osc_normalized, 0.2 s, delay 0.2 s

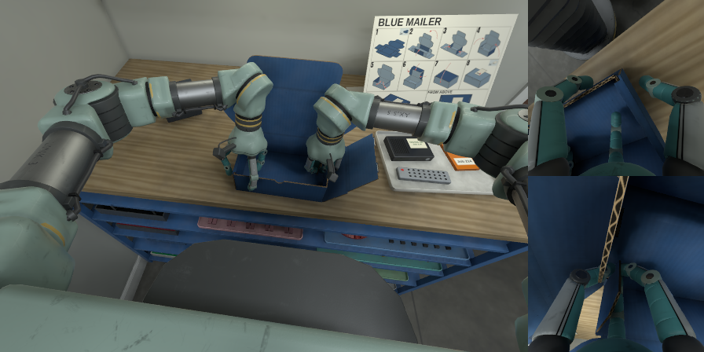R 525 -93 880, 13 -2 -99, 36 93 2, 3, tips 0 -9 148, 7 6 147, -7 7 147. L 463 105 901, -24 5 -97, 8 100 3, 74, tips 0 46 146, 39 -23 146, -39 -22 147. Base. Head 7 55. Camera 99 9 1430, 57 7 -82, 13 -99 0

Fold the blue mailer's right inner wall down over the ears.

[0.011, -0.006, 0.001, 0.002, -0.003, 0.005, 1.00, 0.000, 0.000, 0.000, 0.000, 0.000, 0.000, 0.000, 0.000, 0.000, 0.004, -0.005, -0.003, 0.000, 0.000, 0.000, -0.04, 0.000, 0.000, 0.000, 0.000, 0.000, 0.000, 0.000, 0.000, 0.000, 0.000, 0.000, 0.000, 0.000, 0.000]
